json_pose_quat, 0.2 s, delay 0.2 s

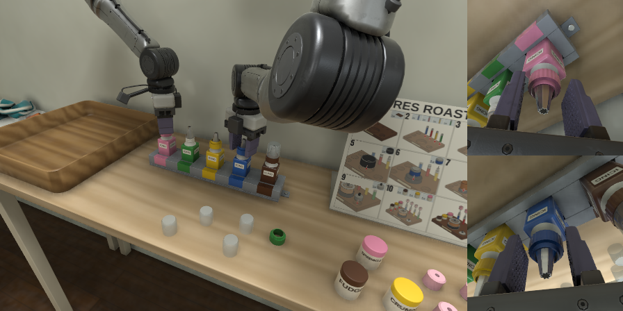R 203 -53 112, 1 0 -100, -39 -92 0, 43. L 212 187 122, 0 0 -100, 79 61 0, 42. Base. Camera -349 -199 422, 82 25 -51, 33 -94 6
{"right": {"position": [0.203, -0.053, 0.112], "rotation": [0.001, -0.980, 0.200, -0.002], "gripper": 0.043}, "left": {"position": [0.212, 0.187, 0.122], "rotation": [0.001, 0.439, 0.898, -0.001], "gripper": 0.042}, "base": [0.000, 0.000, 0.000]}

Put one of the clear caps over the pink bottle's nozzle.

{"right": {"position": [0.202, -0.054, 0.113], "rotation": [0.000, -0.967, -0.253, -0.002]}, "left": {"position": [0.183, 0.169, 0.168], "rotation": [0.001, 0.061, 0.998, -0.001]}}
